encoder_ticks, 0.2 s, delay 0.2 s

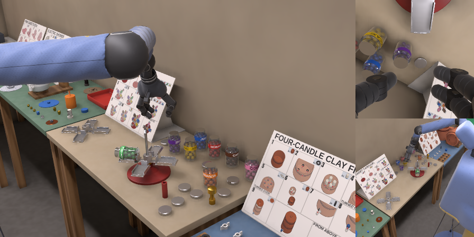R joints 98 48 -104 109 -59 -7 21, 822 -197 203, 31 25 -92, -61 79 0, 52, tips 0 -38 176, 15 37 178, -15 37 178. Torso joints 751. Base. Camera -5 -1582 899, 50 76 -41, 82 -57 -5
3164,2595,863,3285,1378,1972,2291,52,0,-38,176,15,37,178,-15,37,178,751,0,0,2048

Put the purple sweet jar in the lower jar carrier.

3164,2423,811,3047,1243,2107,2244,52,0,-38,176,15,37,178,-15,37,178,750,0,0,2048
